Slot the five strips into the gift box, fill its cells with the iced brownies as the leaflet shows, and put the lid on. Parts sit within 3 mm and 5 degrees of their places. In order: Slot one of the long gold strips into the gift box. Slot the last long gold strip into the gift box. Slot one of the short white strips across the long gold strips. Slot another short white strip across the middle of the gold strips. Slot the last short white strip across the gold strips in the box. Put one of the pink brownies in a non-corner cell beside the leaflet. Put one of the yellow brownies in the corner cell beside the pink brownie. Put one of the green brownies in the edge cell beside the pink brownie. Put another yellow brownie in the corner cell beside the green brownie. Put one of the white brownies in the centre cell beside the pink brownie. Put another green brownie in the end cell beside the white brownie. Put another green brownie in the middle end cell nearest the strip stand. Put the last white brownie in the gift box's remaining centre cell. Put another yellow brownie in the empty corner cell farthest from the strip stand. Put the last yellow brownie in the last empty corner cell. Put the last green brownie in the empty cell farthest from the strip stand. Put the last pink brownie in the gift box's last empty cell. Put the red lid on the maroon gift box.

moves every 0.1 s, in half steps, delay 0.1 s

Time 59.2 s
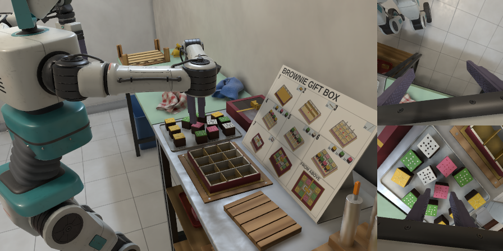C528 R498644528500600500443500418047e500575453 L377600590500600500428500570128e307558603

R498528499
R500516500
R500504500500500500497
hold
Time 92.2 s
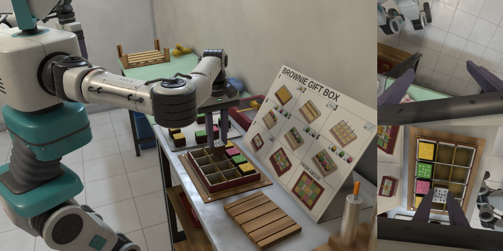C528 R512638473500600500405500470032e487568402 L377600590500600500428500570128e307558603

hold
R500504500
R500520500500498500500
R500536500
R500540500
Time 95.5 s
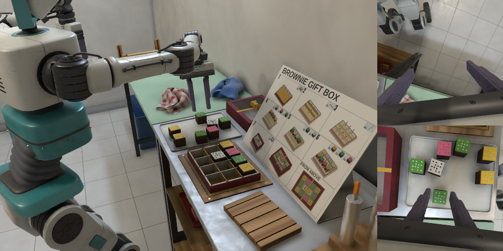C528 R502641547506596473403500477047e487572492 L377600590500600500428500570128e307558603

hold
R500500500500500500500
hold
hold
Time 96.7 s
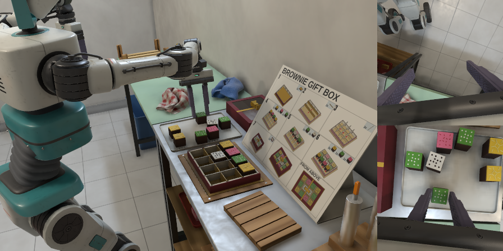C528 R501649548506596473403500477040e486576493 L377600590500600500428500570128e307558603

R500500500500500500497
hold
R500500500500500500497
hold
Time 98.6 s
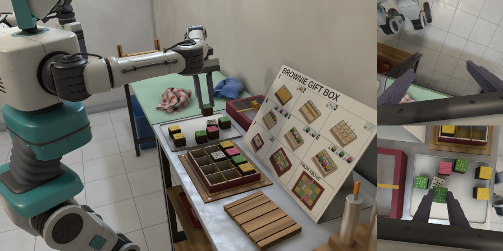C528 R509634531507596474403501475032e497569471 L377600590500600500428500570128e307558603

R516502400
R507500400498496501500e515492402
R500496398498496501500
R493494398
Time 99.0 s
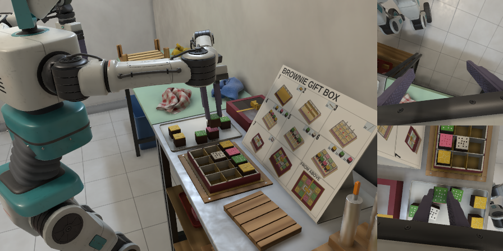C528 R512634508508596474404500472032e501568448 L377600590500600500428500570128e307558603

R488502402498498499500
R485508410498496501500
R485514431
R487516454
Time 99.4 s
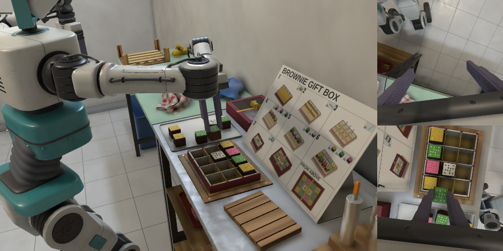C528 R510635489509596474405501470032e499568432 L377600590500600500428500570128e307558603

R492510479
hold
hold
R500520500
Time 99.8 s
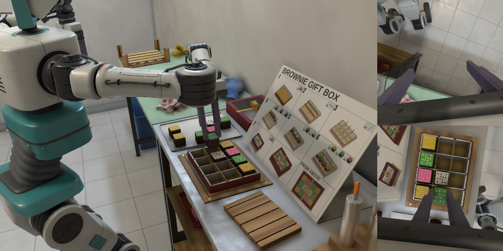C528 R508637483508596474405500470032e498569426 L377600590500600500428500570128e307558603

R500538500
R500540500
R500534500
R500526500
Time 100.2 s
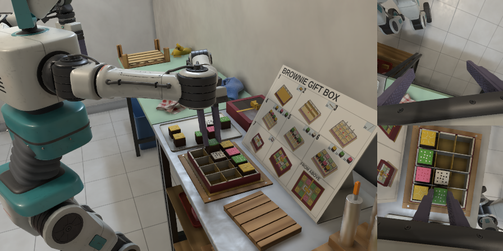C528 R508644483508596473405499470032e498571427 L377600590500600500428500570128e307558603

R500520500502500499507
R500512500
R500504500500500500500
hold
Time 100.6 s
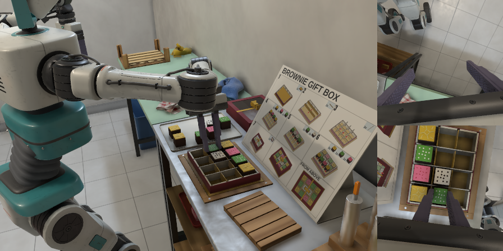C528 R508648483508596474405500470032e498572427 L377600590500600500428500570128e307558603

hold
hold
hold
R499472502
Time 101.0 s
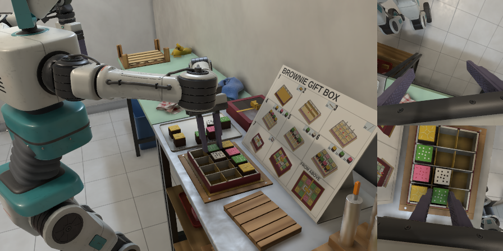C528 R508648483508596474405500470039e498572427 L377600590500600500428500570128e307558603

R502450507500498500500
R507458519502486501500
R511478533504474501500
R513490539505468504500
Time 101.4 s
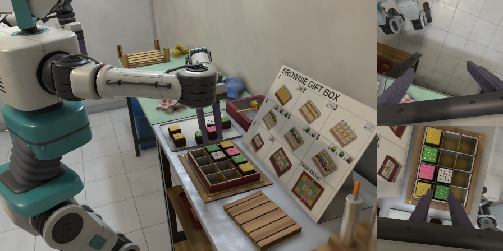C528 R510640487511597476408500460039e499570429 L377600590500600500428500570128e307558603

R513498539505466504503e505492518
R513502539506466502500
R513502539505466504504
R513504541507464504500
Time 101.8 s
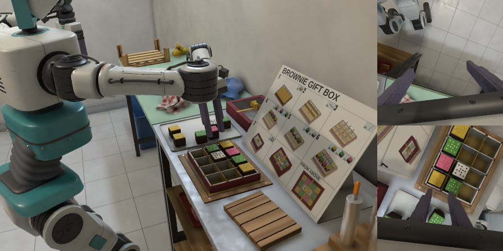C528 R512640495513598482420500440039e499569432 L377600590500600500428500570128e307558603

R513504539507464504500
R511504539505466504500
R511504539505466504500
R511504539505466506500
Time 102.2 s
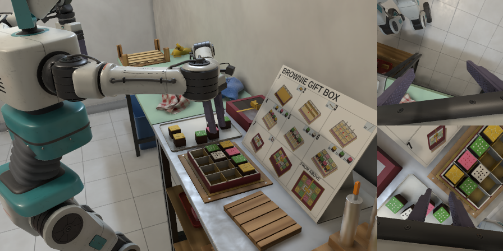C528 R515641505513599491442500418043e500570437 L377600590500600500428500570128e307558603

R509502540503466505504
R511502539503466505500
R511502539505464506500
R509502538505464506500
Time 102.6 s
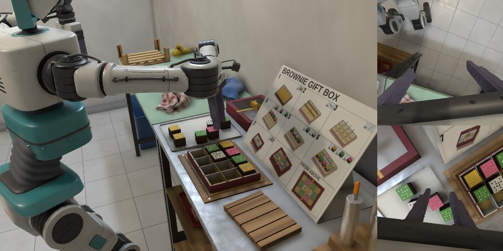C528 R517641513510599495463499407047e501570441 L377600590500600500428500570128e307558603

R509502538503466505500
R509502538501466504500
R509502538500466506500
R510502536502466507500
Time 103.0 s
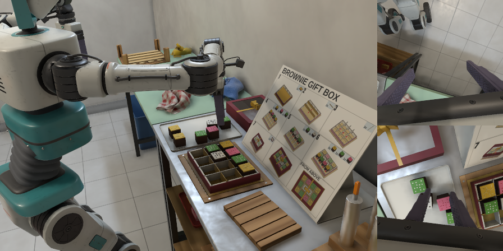C528 R520642523505600499493499400047e501571450 L377600590500600500428500570128e307558603

R510502536502466507500
R510502536500466506500
R510500535499468504500
R509500534499478502500
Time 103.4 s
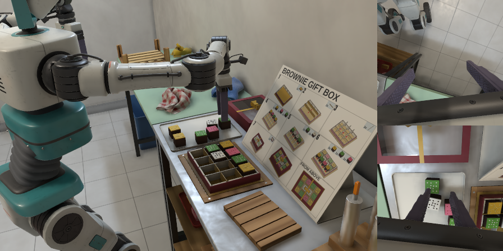C528 R522642530501600500516500401047e500572457 L377600590500600500428500570128e307558603

R509500532502490501500
R507500519
R503500505500500500500
hold
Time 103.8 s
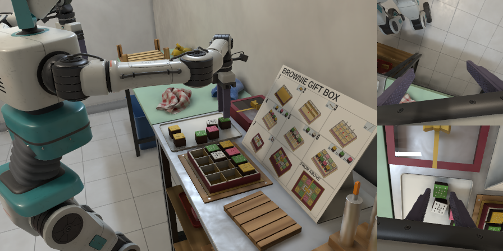C528 R523642535500600500523500403047e499572464 L377600590500600500428500570128e307558603

hold
R500516500
R501530498501500498497
R501534498
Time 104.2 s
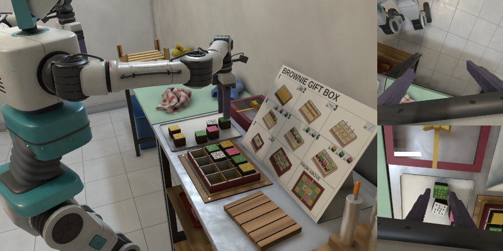C528 R523644535500600500523500403047e499573464 L377600590500600500428500570128e307558603

R500526500
R500514500
R500504500500500500497
hold
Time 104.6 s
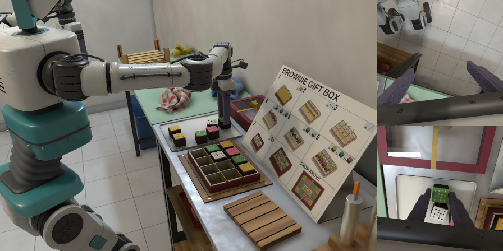C528 R523649535500600500523500403041e499575464 L377600590500600500428500570128e307558603

R500500500500500500497
hold
R500500500500500500497
hold
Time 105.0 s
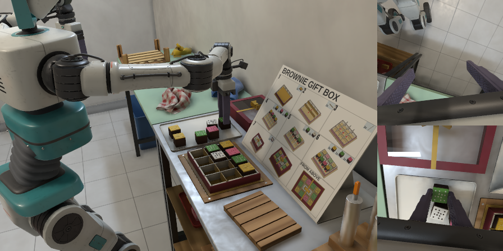C528 R523649535500600500523500403035e499575464 L377600590500600500428500570128e307558603

R500500500500500500497
hold
hold
R500472500
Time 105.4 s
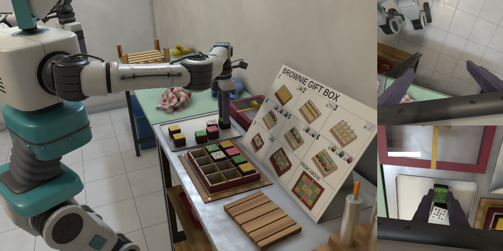C528 R523649535500600500523500403032e499575464 L377600590500600500428500570128e307558603

R500440500e503468497
R499414496e505456497
R498408487499502502500
R498440460499516502500
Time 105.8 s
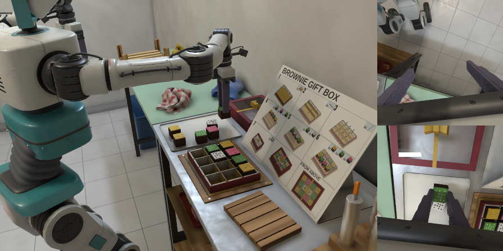C528 R523632533500600500523500403032e500567462 L377600590500600500428500570128e307558603

R497478434500530500500
R498500424500536500500
R497506428499538502500
R496510432499538502500
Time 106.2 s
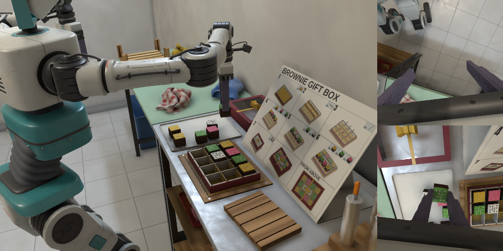C528 R522630518500600501497501400032e501566446 L377600590500600500428500570128e307558603

R496510430498536501500
R496508430498536501500
R496506432500538500500
R496506432500538500500
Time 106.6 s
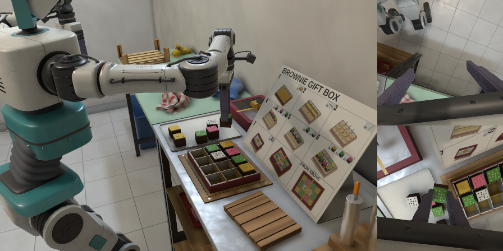C528 R521632503501600500468501405032e499567431 L377600590500600500428500570128e307558603

R498506430499536502500
R498504430499536502500
R496502430499538502500
R496502430499538502500
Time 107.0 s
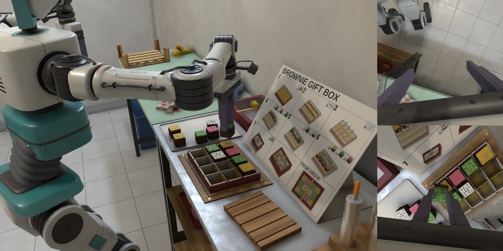C528 R521633489500600501445501416032e496568420 L377600590500600500428500570128e307558603

R496502432498536501500
R496502432498536499500
R496504430500538500500
R496506430499538502500
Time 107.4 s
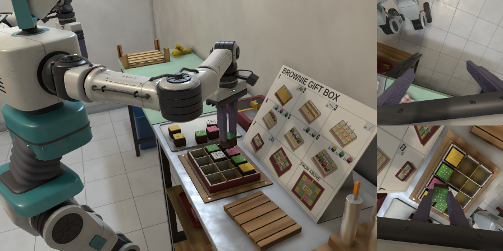C528 R520633471501600500421501439032e487567403 L377600590500600500428500570128e307558603

R497508432499536502500
R497510432500534500500
R495512434498532499500
R496514443498520501500
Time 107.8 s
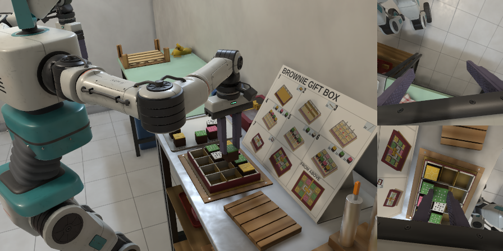C528 R519636456500600500407500462032e479566393 L377600590500600500428500570128e307558603

R499514456499508502500
R499508475
R498502491
hold
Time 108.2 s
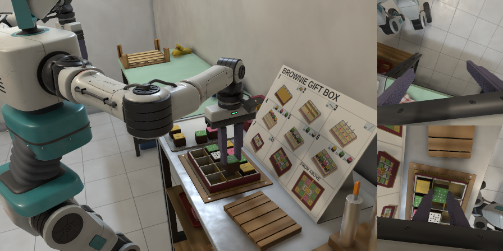C528 R519638450500600500406500466032e475566389 L377600590500600500428500570128e307558603

hold
R500520500
R499538502500502500500
R499540502
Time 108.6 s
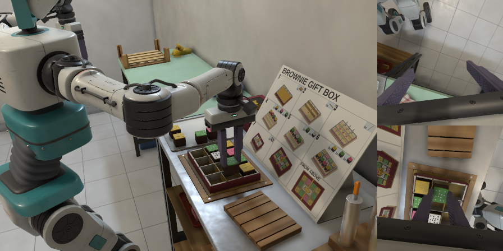C528 R519642450499600500406499466032e475566390 L377600590500600500428500570128e307558603

R500534500
R500526500
R500520500501500498506
R500512500
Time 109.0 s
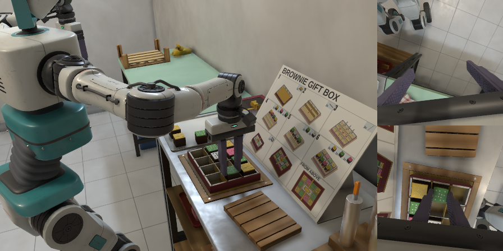C528 R519648450500600500406500466032e476566390 L377600590500600500428500570128e307558603

R501504498500500500500
hold
hold
hold
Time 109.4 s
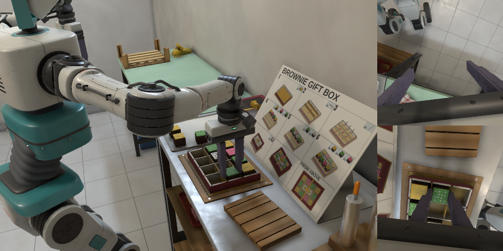C528 R519649450500600500406500466038e476566390 L377600590500600500428500570128e307558603

hold
hold
R499472502
R500446506500498500500
R498452520500486500500
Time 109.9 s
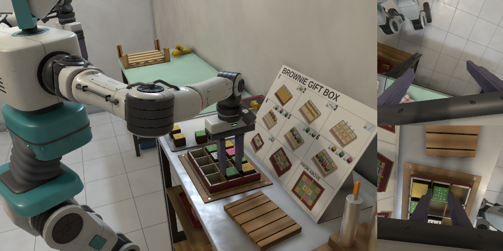C528 R519644450500600500406500466038e476566390 L377600590500600500428500570128e307558603

R495474536500474500500
R496488541500468500500
R498496535500464500500
R498500533500464500500
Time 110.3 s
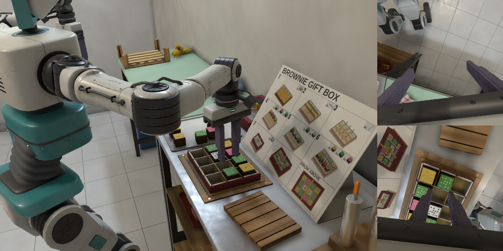C528 R518639458500600500417500445038e480566394 L377600590500600500428500570128e307558603

R496500532500464500503
R496500532500464500500
R496502532500464500500
R496502532500464500500
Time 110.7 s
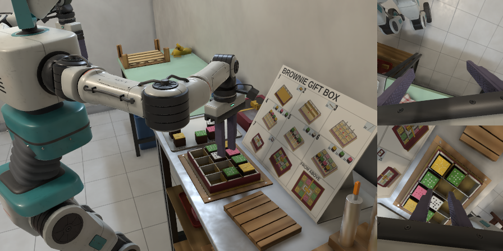C528 R517639465500600500433500426040e483567397 L377600590500600500428500570128e307558603

R496502532500464500500
R496502532500464500500
R498502535500464500500e518496524 Le501500498
R498502533500464500500
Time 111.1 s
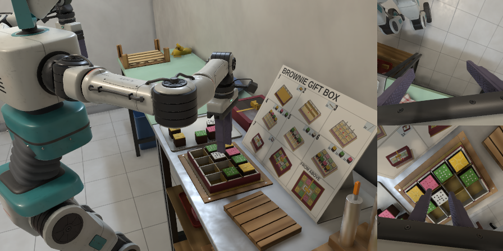C528 R516640472500600500456500410041e487568403 L377600590500600500428500570128e307558603

R498500533502464501503
R495504532500464500500
R496502534500464500500
R498502533500464500500
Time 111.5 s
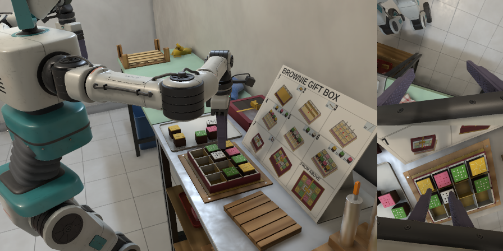C528 R516640481500600500487499401044e492568410 L377600590500600500428500570128e307558603

R498502533500464500500
R496502532502464501500
R496502532502464501500
R496502532501464498500
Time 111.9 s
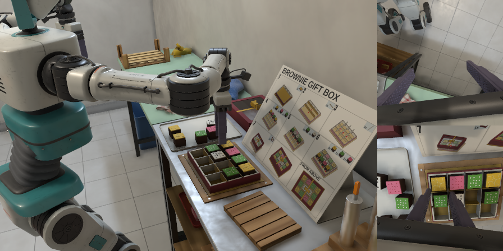C528 R515640487499600500512500401044e494568415 L377600590500600500428500570128e307558603

R496502534501464498500
R496502532500464500500
R496502532500464500500
R496500532500464500500
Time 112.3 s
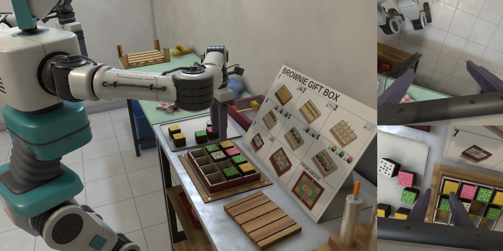C528 R514641494500600500539500408044e496569421 L377600590500600500428500570128e307558603

R498500533500464500503
R498502533500464500500
R496502532502464501500
R496500532502464501500
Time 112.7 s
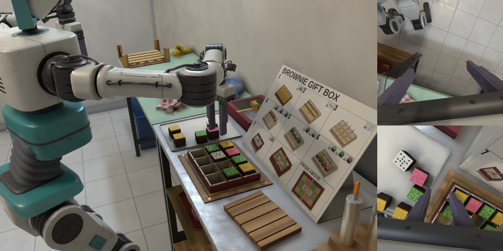C528 R514641503500600500566500425044e499570429 L377600590500600500428500570128e307558603

R496500534500464500500
R498500535501464498500
R496502532501464498500
R497502530500464500500e504496528
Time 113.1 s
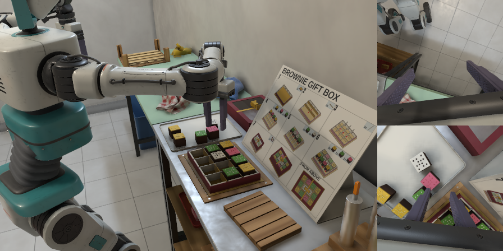C528 R513641510500600500585500447047e500570436 L377600590500600500428500570128e307558603

R498500533500464500500e503496530
R498500535500464500500e503500532
R496502532500464500500e502500528
R496500532502464501500
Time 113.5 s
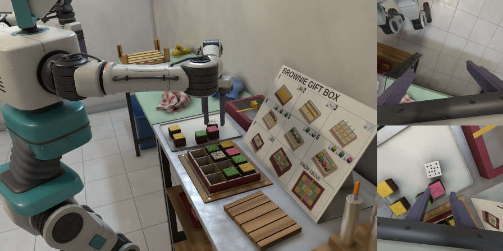C528 R512642517500600499595500470047e501570442 L377600590500600500428500570128e307558602

R496500532502464501500
R496502532500466500500
R496502534501470498500
R496502541501478498500
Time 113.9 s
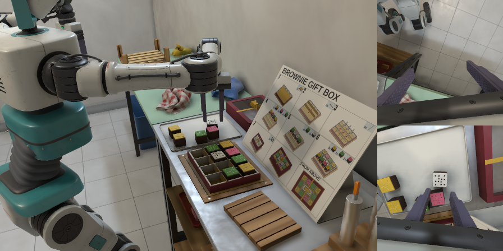C528 R512642525500600500600500499047e501570451 L377600590500600500428500570128e307558603

R496502541500488500500
R498502527
R500500508
hold
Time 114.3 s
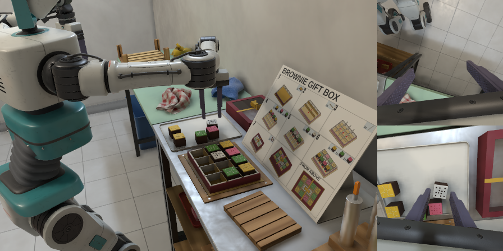C528 R511642531500600500600500505047e500571457 L377600590500600500428500570128e307558603

hold
hold
hold
R500516500
R500530500500500500497
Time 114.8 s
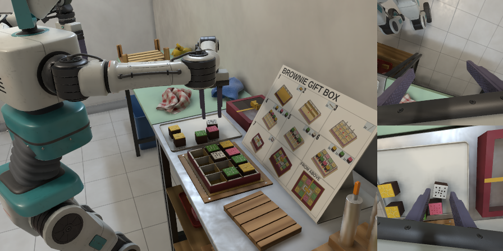C528 R511643531500600500600500504047e500571457 L377600590500600500428500570128e307558603

R502534501
R502526501
R498516501
R498504501500498500497
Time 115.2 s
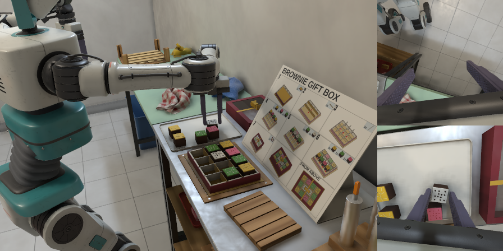C528 R511649531500600500600500504044e500574457 L377600590500600500428500570128e307558603

hold
R500498500500500500497
hold
R500500500500500500497
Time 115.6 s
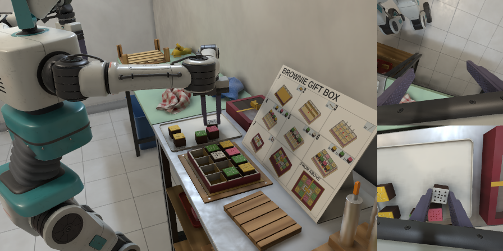C528 R511649531500600500600500505038e500574457 L377600590500600500428500570128e307558603

hold
R500500500500500500497
hold
hold
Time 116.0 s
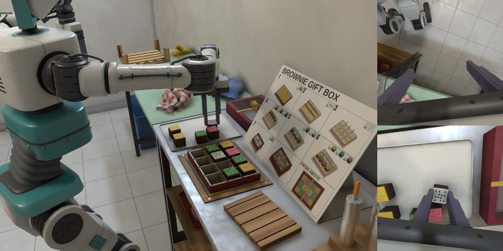C528 R511649531500600500600500505033e500574457 L377600590500600500428500570128e307558603

R500476500
R501448498
R501426496
R503422484
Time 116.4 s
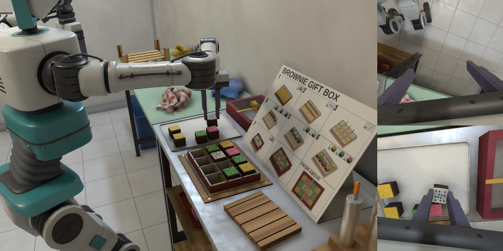C528 R511641531500600500600500505033e500571457 L377600590500600500428500570128e307558603

R502446451500496500500
R504480418500492500500
R506500404500490500500
R506506404499488502500
